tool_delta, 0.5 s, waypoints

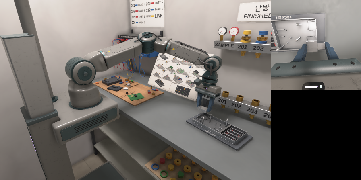R 331 440 759, -10 99 -7, -59 -1 81, 50. Base. Camera 511, -2 40 92, 100 5 0

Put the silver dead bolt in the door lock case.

R499495507500500505495 B500500500
